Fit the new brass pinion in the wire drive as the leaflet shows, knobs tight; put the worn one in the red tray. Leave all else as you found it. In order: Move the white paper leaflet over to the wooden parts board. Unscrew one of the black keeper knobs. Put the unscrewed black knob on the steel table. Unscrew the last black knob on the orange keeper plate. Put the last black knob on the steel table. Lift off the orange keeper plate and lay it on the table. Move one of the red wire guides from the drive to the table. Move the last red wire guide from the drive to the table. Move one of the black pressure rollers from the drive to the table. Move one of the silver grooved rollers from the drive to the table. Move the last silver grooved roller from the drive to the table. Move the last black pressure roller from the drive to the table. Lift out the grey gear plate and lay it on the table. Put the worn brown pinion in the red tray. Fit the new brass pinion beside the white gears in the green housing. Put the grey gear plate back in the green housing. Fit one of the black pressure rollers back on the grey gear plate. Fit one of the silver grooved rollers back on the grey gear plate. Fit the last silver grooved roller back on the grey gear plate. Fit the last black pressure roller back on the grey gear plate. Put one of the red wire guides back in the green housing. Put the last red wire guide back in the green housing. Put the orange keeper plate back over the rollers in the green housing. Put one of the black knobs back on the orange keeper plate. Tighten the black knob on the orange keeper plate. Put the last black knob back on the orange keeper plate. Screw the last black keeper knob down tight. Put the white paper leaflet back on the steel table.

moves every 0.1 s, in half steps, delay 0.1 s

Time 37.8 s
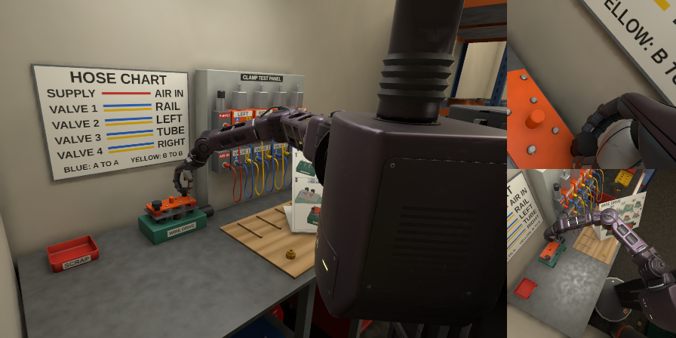C517 R443592481500600500420500560028t513519604i520559605m506559605r492534549l482534544e522528446

R500498497500606500500m500503500
R499498498500618500500t500498500m500502500r500499501l500500501
R499500498502622499500i500502500m500502500r500500502l500500503e402498466
R500500497502620499500t499499500r500501504l500499502
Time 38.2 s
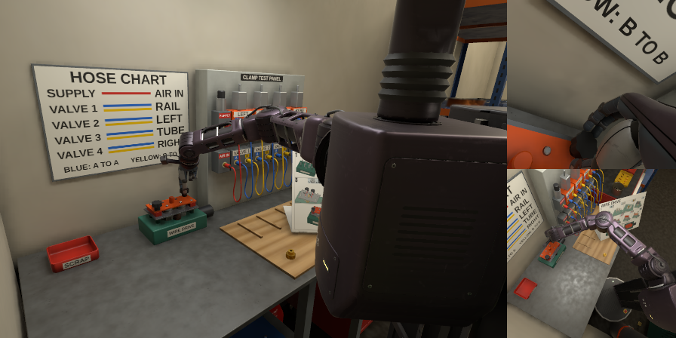C517 R443592481500600499479501598035t513515604i520563605m506563605r492534549l482534544e514527444

R500496497502612499500r500501504
R501498494502576499500l500500501
Rl500500502
Rr500500502
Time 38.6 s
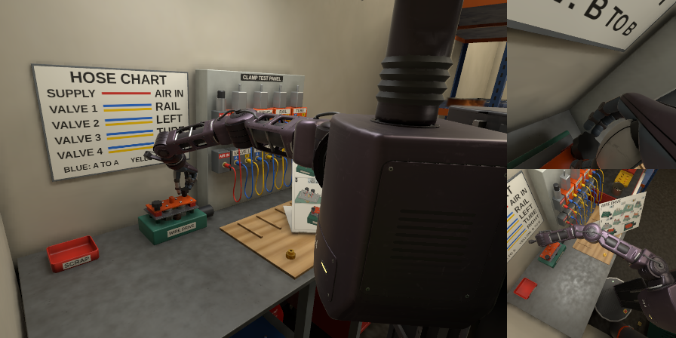C517 R442592481500600500540500591037t513515604i520564605m506564605r492535553l482533547e495529434

R506498498
Rl500500501
Rr500499501l501500502
Rt500505500i500495500m500495500
hold
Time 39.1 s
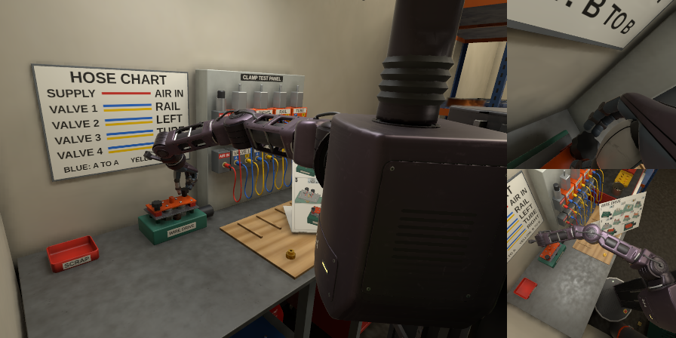C517 R443592481500600500541500591037t513515604i520564605m506564605r492534555l482533549e494530433

R502498496500498500500i500495500m500495500
R502498496500496500500t500504500i500495500m500495500
R502498499500492500500t500504500i500495500m500497500
R502498499500486500500t500501500i499499500m499499500
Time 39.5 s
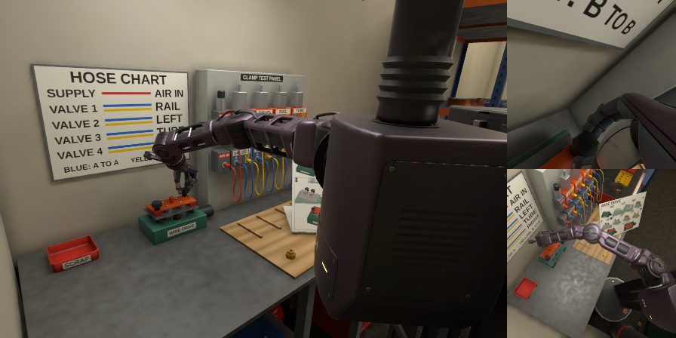C517 R443592481500600500540500592028t513519605i520559605m506559606r492534556l483533550e495530434

R502498496500470500500t500507498i499498499m499497498r500500499l500500499e527486520
R502500496500450500500t500512497i499496499m499495498r500500497l500500498
R503498498498428501500t500513496i499494498m500494497
R502498499498406501500t500513497i499493498m500493498l500500498
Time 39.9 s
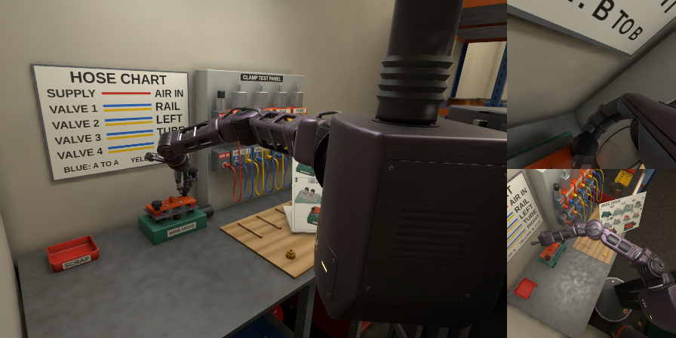C517 R443592481501600500521499598025t514520604i520558605m505558605r492534555l482533549e500527437

R502498499498392501500r500500498l501500498
R503498498500386500500t499513497r500500498
R503498498501390502500r500500498l500500498
R503498498498402501500
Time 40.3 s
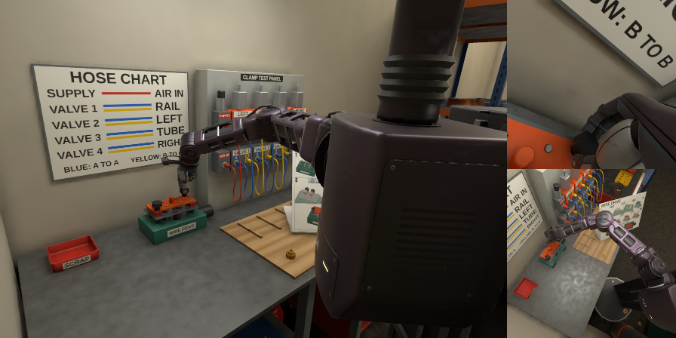C517 R443592481501600500454501589024t514521604i520558605m505558605r492533552l483533547e516527444

R502498499498414501500r500500498l500500498
R500498500501440502500
hold
R502498499501492502500t498512497r499501498l500501499
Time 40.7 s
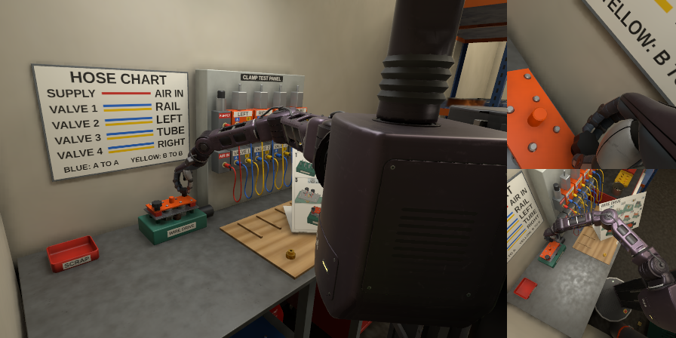C517 R443592481501600500413501549024t514521604i520558605m505558605r492533550l482533545e522528446

hold
hold
R502498499500506500500t498508498i500496499m500496499
R502498499500516500500t500502500i500499500m500499500r500500501
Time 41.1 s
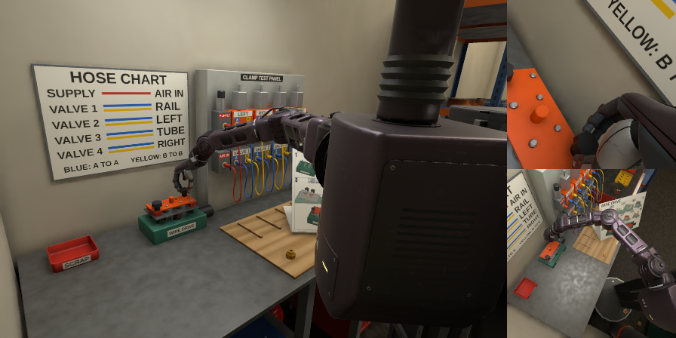C517 R443592481500600500411500546024t514521604i520558605m505558605r491534548l482534544e523528446

R500498497499536498500t500499500i500502500m500502500e493492500
R500500497499558498500t500497500i500504500m500504500
R500500497500586500500t500496500i499505500m500504500
R500498497501606502500
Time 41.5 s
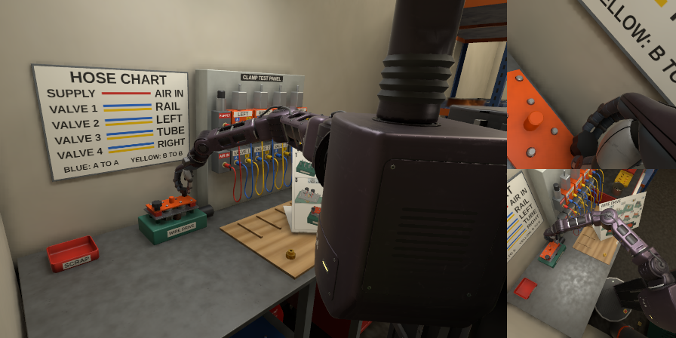C517 R443592481501600499424501564029t513519604i520560605m505560605r492534549l482534544e522527446

R499496498503618500500t500497500i500502500m500502500r500500502l500499502
R499498498502622499500m500502500r500500503l500499503
R498498497502620499500e389498451
R499498496502614499500i500501500
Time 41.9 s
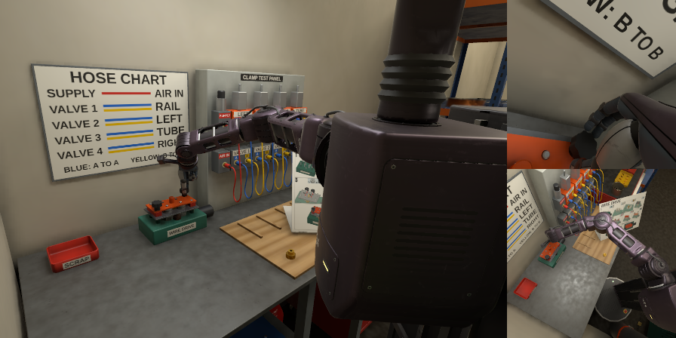C517 R443592482500600500489500599035t513515604i520563605m505563605r492534551l482533545e509528442

R499494496502576499500r500500502l500500501
Rm501500500l500500501
R504500495500506500500l500500501
Rr500500502l500500501
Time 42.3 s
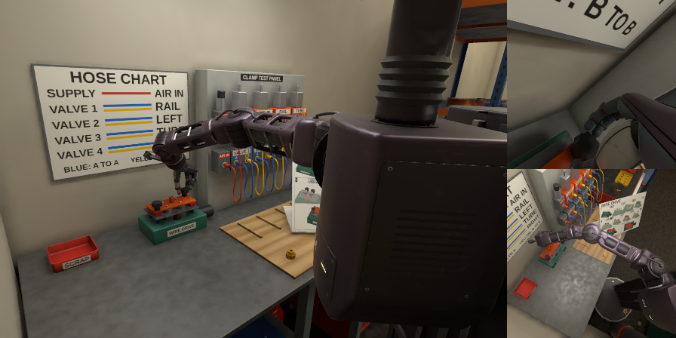C517 R442592481500600500540500591037t513515604i520564605m505564605r492534553l482533547e494529433

Rl500500501
R499498496500500500500r500500502l501500501
Rt500505500i500496500m500495500l501500502
hold
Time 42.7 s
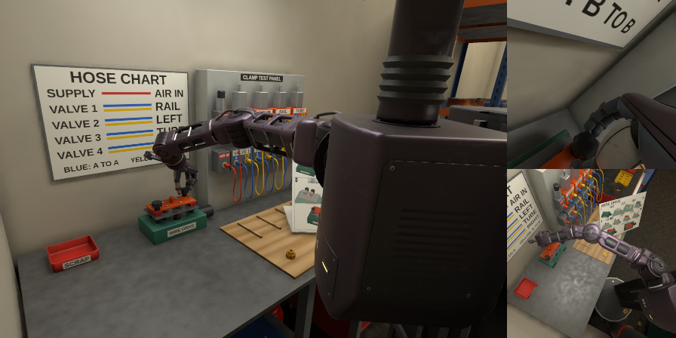C517 R443592481500600500541500591037t513515604i520564605m506564605r492534555l482533549e494529433

R503498498500498500500i500496500m500495500
R503498498500496500500t499504500i500496500m500495500
R502498499500492500500t499504500i500496500m500494500
R502498499500486500500t499499500i500496500m500499499
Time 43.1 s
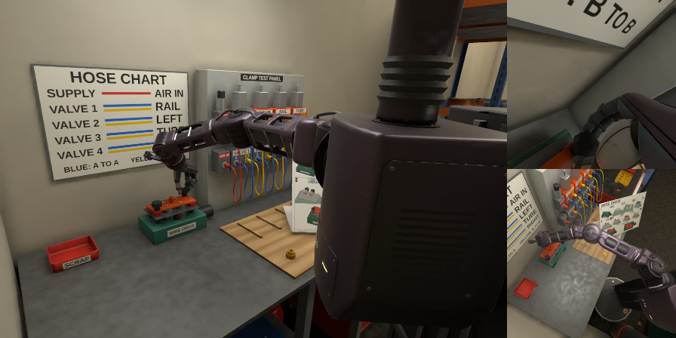C517 R443592481500600500540500592028t513519605i520560605m506559606r492534556l482533550e494529433

R502498496500470500500t500502499i500499500m500498499
R502498496500450500500t500508498i500498499m500496498r500500499l500500499
R503498498500426500500t501514497i500496499m499493498r500500497l500500498
R502498499498404501500t501514497i499494499m499492498
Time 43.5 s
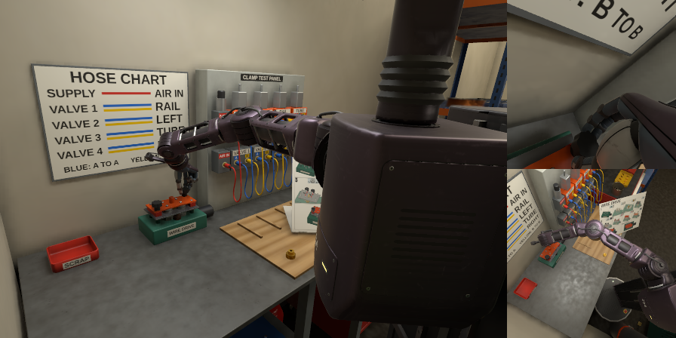C517 R443592481501600500522500598027t513519604i520558605m506559605r492534556l482533550e500527437

R502498499498390501500l501500498e590494538
R500498497498386501500t500513497r500500498l501500498
R502498496501392502500r500500498
R502498496501404502500r500500498l500500498
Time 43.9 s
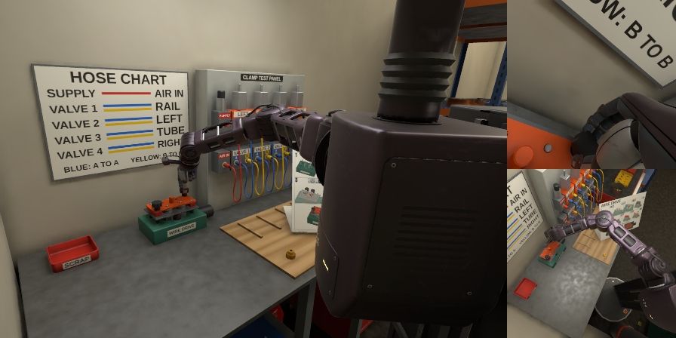C517 R443592481501600499453501588025t514520604i519558605m505557605r492534553l483533547e516526444

R502498499498414501500
R502498499498440501500i500494498r500500498l500500498
R502498499501470502500
R500498497t499512497r500500498l500501498
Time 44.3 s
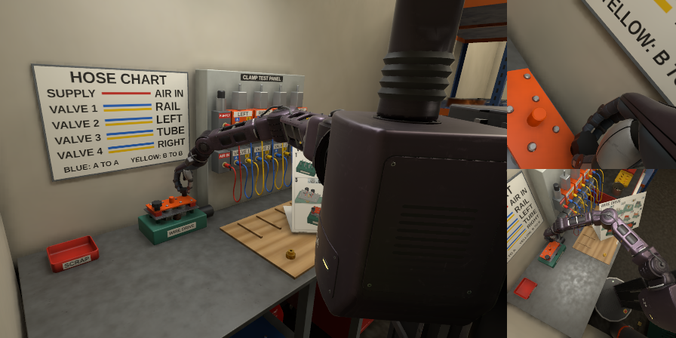C517 R443592481501600500413501549025t514521604i520558605m505558606r492534551l482533545e522528446

Rt498509498i499496499m501495498r500501498
hold
Rl500501499
Rr500501499
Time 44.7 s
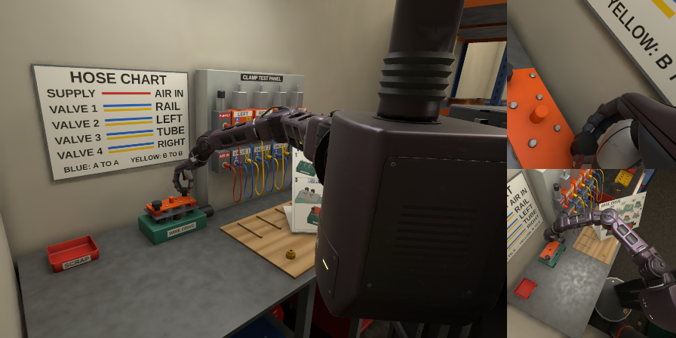C517 R443592481500600500411500546025t513520604i520558605m505558606r492534548l482534544e522528446

R500498497
hold
hold
R500498497500506500500t499506499i500498500m500497499r500501500
R500498497500514500500t500501500i500499500m500499500r500501500
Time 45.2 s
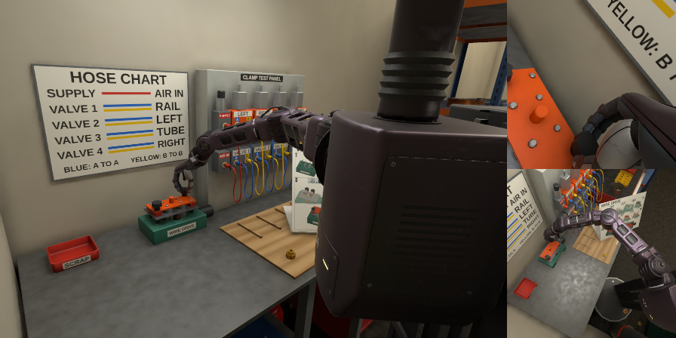C517 R443592481500600500411500546025t513520605i519558605m506558605r492535547l482535543e522528446

R500500497500536500500t500498500i500502500m500502500r500499500
R500500497500558500500t500497500i500504500m500504500r500499500
R499500496500586500500t501495500i500505500m500505500
R499498496500606500500
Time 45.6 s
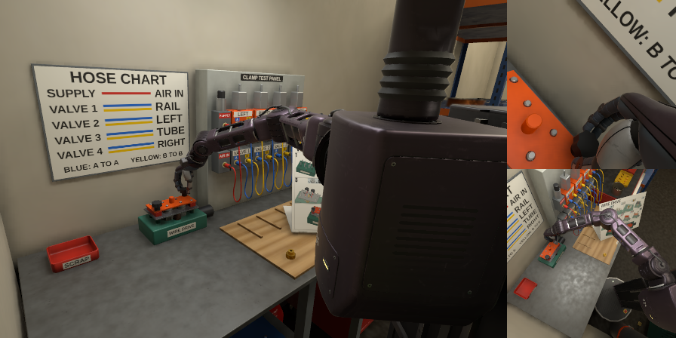C517 R443593481501600500428501570030t513518605i520561605m506561606r492535547l482535543e521527446

R499496498501618502500t500497500m500503500r500499503l500500502
R499498498502622499500l500499503e407500465
R500500497502622499500r499501504l500498505
R500496497502612499500r500500505l500499503
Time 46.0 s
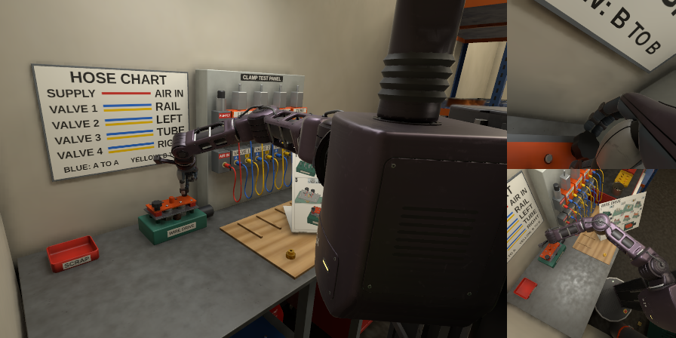C517 R443593481500600499499501600037t513514605i520563605m506564606r492534550l482534545e509527442

R501498494502574499500i500501500l500500503e421512451
Rr500499503l500500501
R503496498500508500500r500500502l501499502
hold
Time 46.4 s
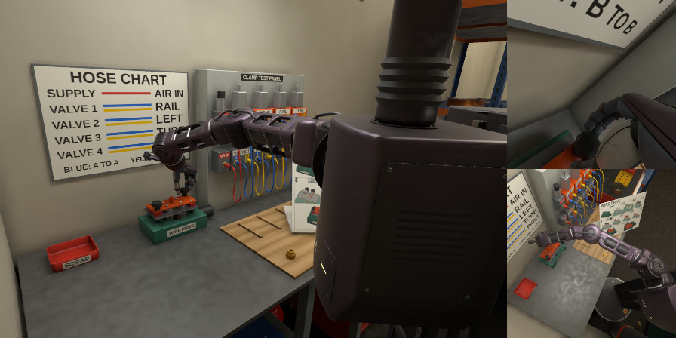C517 R442592481500600500541500591038t513514605i520564605m506564606r492534554l482533548e494529433

Rl500500501
Rl500500501
Rt500506500i500495500m500494500
R502500496500498500500
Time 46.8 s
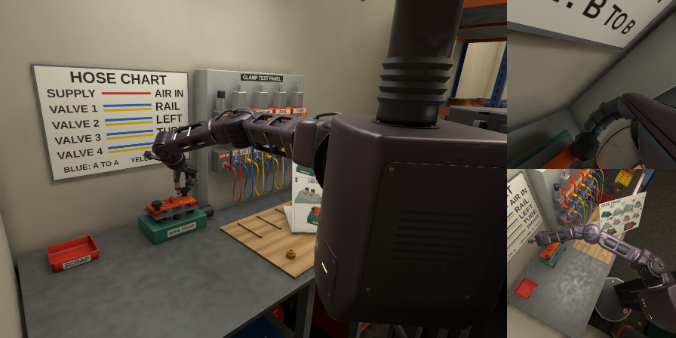C517 R442592481500600500542500591038t513514605i520564605m506564606r492534556l482533550e494529433

R502498496500496500500m500494500
R503498498500496500500t500505500i500495500
R500498497500492500500t500505500m500499499
R500498497500486500500t499500500i500498500
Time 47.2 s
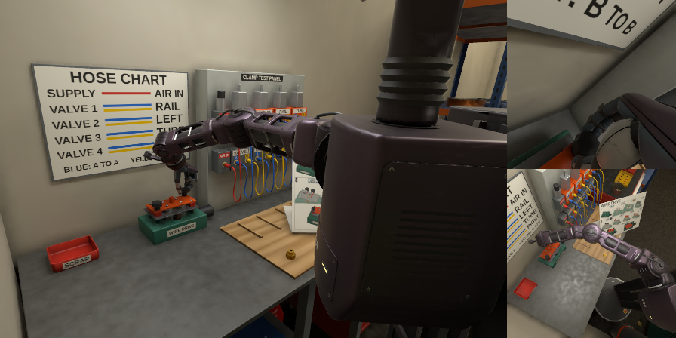C517 R442592481500600500539500592027t513519605i520559605m506559606r492534556l482532550e494529433

R502498496500472500500t500505498m500495498
R503498498500452500500t500510497i499496499m500492498r500500498l500500498
R503498498500426500500t501514496i499494498m499491498l501500498
R503498498500404500500t500512497m500493498r500500497
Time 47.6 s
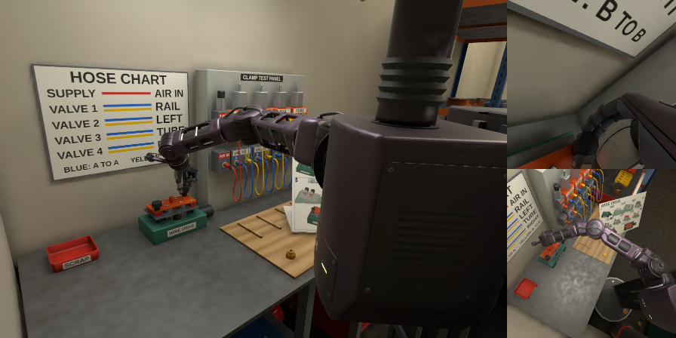C517 R442592481500600500516500599025t513520604i520558605m506559605r492534555l482533549e500527437

R503498498498390501500t500510498i500497499m500495499l501501498
R503498498498386501500t499511497i500496499m500494498r500500498
R500498497500392503500t499513497i500495499r500500498l500500498
R500498497501404502500m500493498r500500498l500500498e541502512
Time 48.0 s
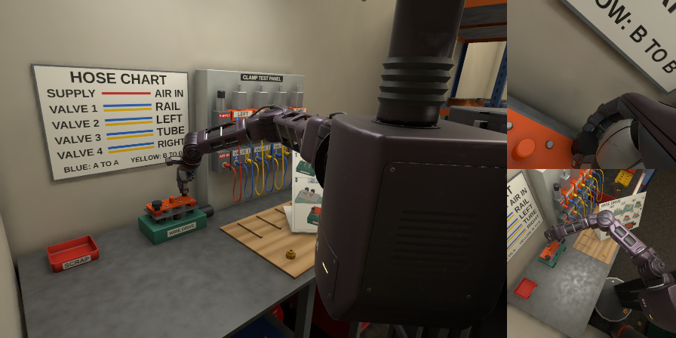C517 R443592481501600500453501588025t514521604i520558605m505558605r492534552l483533547e516527444

R500498497500414500500r500500498
R500498500500440500500i499495499r500500498l500500498
R500498500500470503500r500500498
Rt499512497i499496499m500494498r499500498l500501498
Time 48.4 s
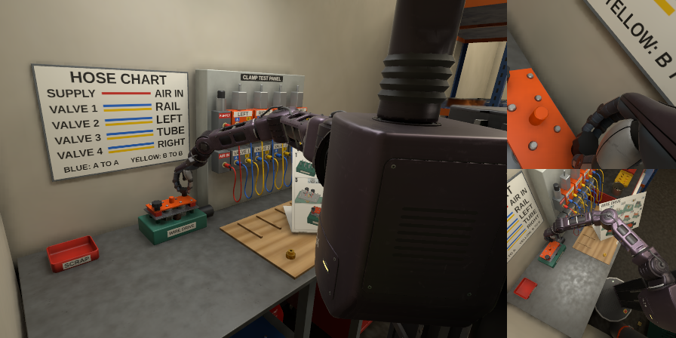C517 R443592481501600500412501547025t514520604i520557605m505558605r492534550l482533545e522528446

Rt499514496
Ri499495499r500501499
R499498498500502500500t499509498i500497499m500496499
R499498498500506500500t500502500i500499500m500499500r501500500
R500498497500518500500t500498500i500502500m500502500r500499501l500499501
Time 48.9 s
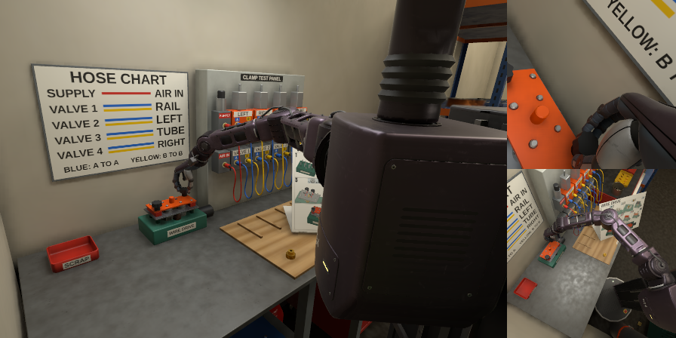C517 R443592481500600500411500546025t514520604i520557605m505558605r492535548l482534543e522528446

R500498497502540499500t500497500i500504500m500504500
R500500497500566497500t500495500i500506500m500506500
R500500497500592500500i500506500m500505500r500500503l500500502
R500498497500610500500t499497500i500503500l500500503
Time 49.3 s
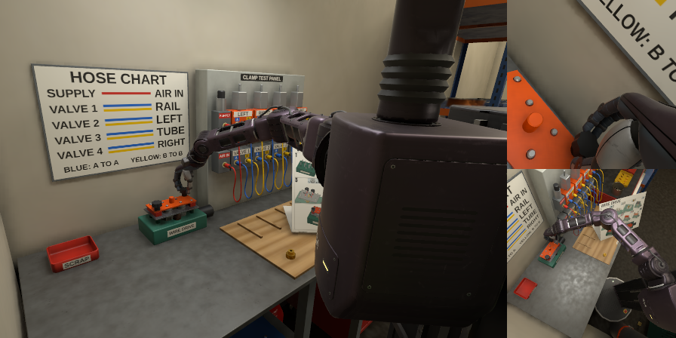C517 R443592481501600500425501567032t514517605i520561605m505561605r492534549l482533544e521528446

R499498498503618500500t499499500m500501500r500499503
R499498498502620499500r500500502l500501503
R500498497502620499500l500500502
R502498496500606497500r500500502e387508439
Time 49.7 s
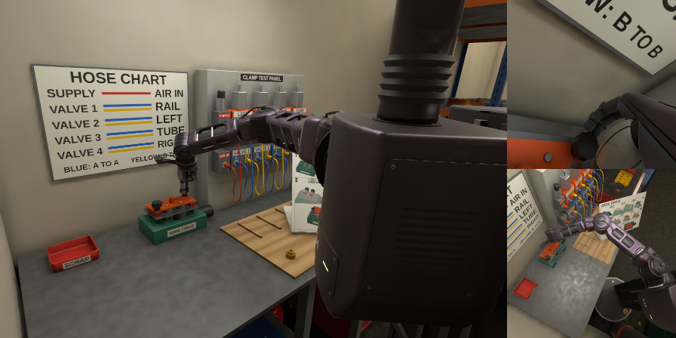C517 R442592481499600499493501600038t513514605i520564605m505565606r492533552l482533547e508528441

R501500494500566497500l500500501
R499494496502526499500l500500501
Rr500501502l501499501
hold
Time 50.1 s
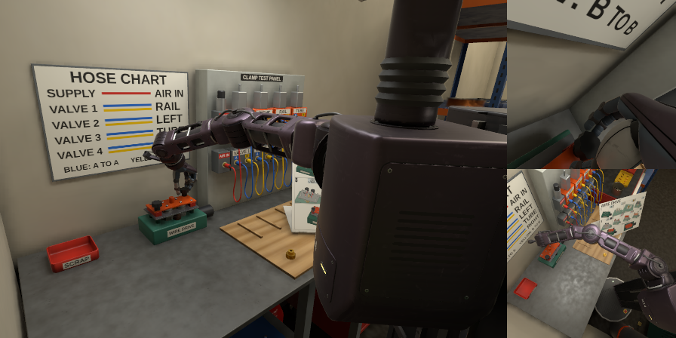C517 R442592481500600500541500591038t513514605i520564605m505564606r492533554l482533549e493529433

Rt500503500i500498501m500497500
Rt500506500i500496501m500494500
R500498497500498500500i500495500
Rt500505500i500493500m500494500
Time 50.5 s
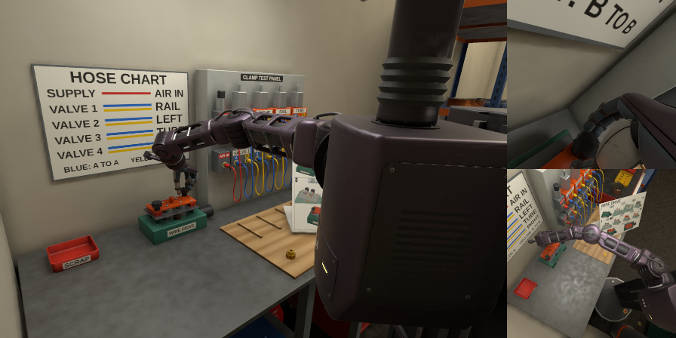C517 R442592481500600500541500591034t513516605i520563606m505562606r492534556l483532550e493529433

R503498498500496500500t500505500i500493500m500499500
R502498496500490500500t500502500i500494500
R502498496500484500500t500504499i499498499m500497499
R502498496500466500500t500509498i499496498m500494498r499500498l500501499
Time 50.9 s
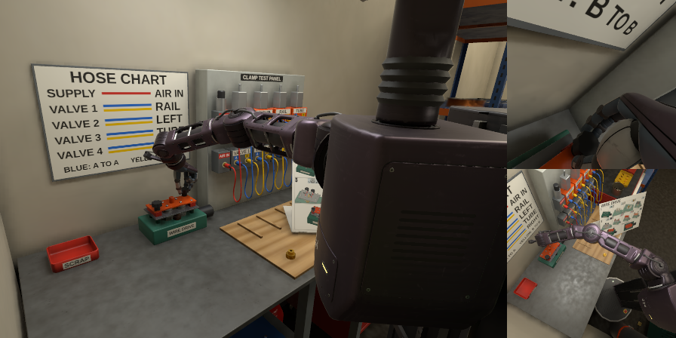C517 R442592481500600500538500592026t513520605i521558606m505560606r492534556l483532550e494529434

R502498496500446500500t500510497i499495498m500493498l500500498
R503498498500422500500t500510498i499493499m500493498r500500497
R503498498498402501500i499494499l501500498
R503498498498388501500t500511498i499493499m500493498r500500498l501500498e591498539
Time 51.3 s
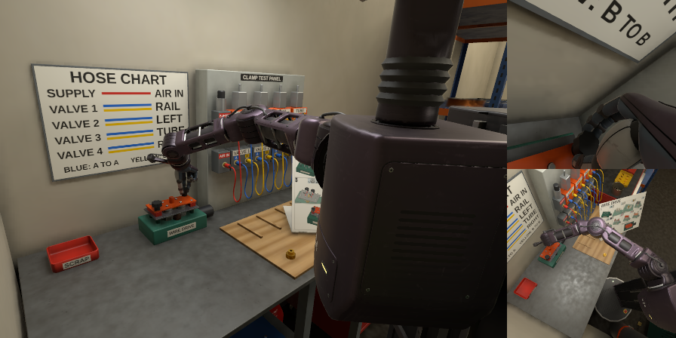C517 R442592481501600500505500600025t513521604i520558605m505559606r491534554l482533548e504527439

R502498496500384503500t500513497i499493498r500500498
R500498497500394503500t500514496i499492498m500492498r500500498l500500498
R500498497500406500500r500500498l500500498
R502498499500418500500m500492497r500500498
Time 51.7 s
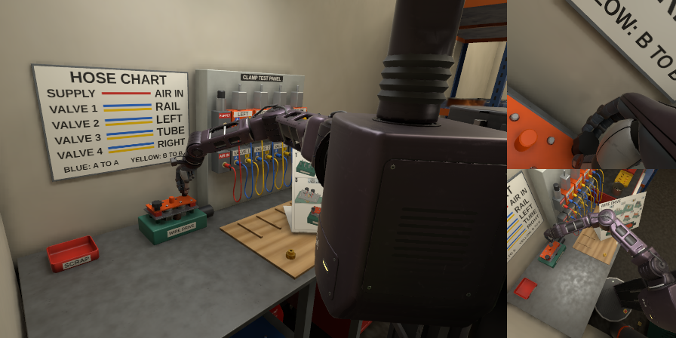C517 R443592481501600500435501576024t513521605i520557606m505558606r492534551l483533546e520527445

R502498499501446502500r500500498l500501498
Rr500500498
hold
hold
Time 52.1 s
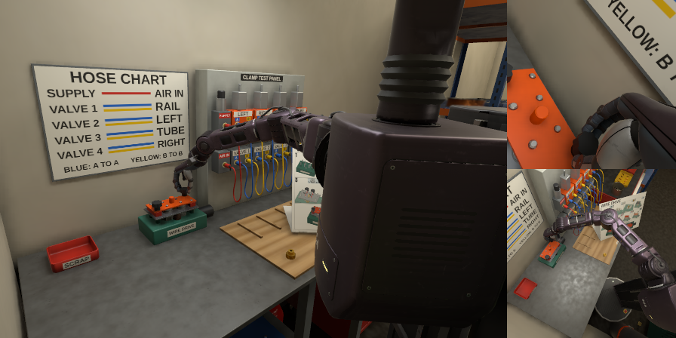C517 R443592481500600500411500546024t513520605i520557606m505558605r492534549l482534544e522528446

R500498497500506500500t499512497i499495498m500495498r500501499
R500498497500514500500t500505499i500498499m500498499r500501500
R500498497500536500500t500499500i500501500m500501500r500500501
R500498497500558500500t501497500i500503500m500503500r500499501
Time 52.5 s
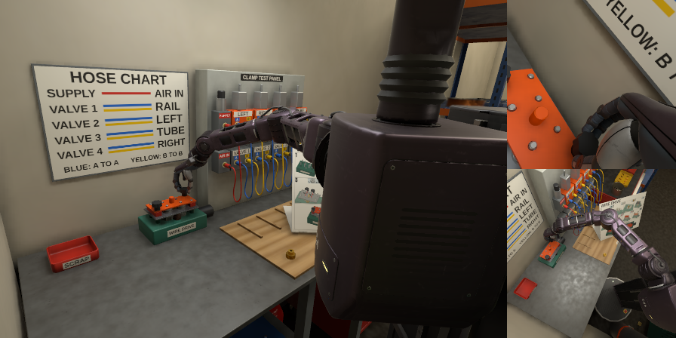C517 R442592481500600500413500550025t513520604i520557605m506558605r492534548l482534543e522528446

R502498499500586500500t501495500i500505500m500505500
R502498499500608500500t501494500i500508500m500506500r500500502l500499502
R500498497501618502500t500497500i500506500m500504500r500500502l500499504
R499498498502620499500t499499500i500503500r499501504e404496464
